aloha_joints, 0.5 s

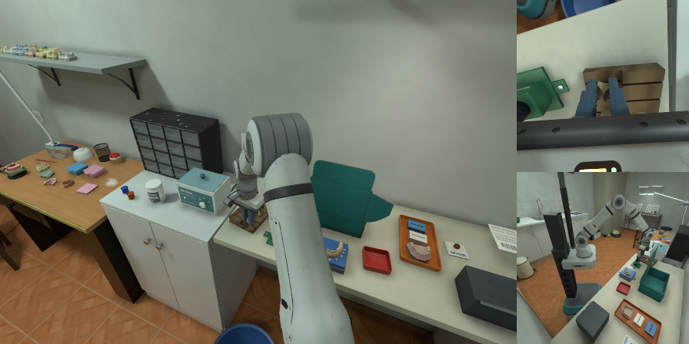R joints 4 39 96 -1 46 49, 625 -42 46, -1 -1 -100, 79 61 -1, 15. Torso joints 493. Base. Camera 8 122 692, 78 -26 -56, -31 -95 0
[0.072, 0.673, 1.675, -0.009, 0.807, 0.848, 0.14, 0.493, 0.000, 0.000, 0.000]

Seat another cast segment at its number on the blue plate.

[0.088, 0.462, 1.771, -0.005, 0.920, 1.141, 0.09, 0.493, 0.000, 0.000, 0.000]
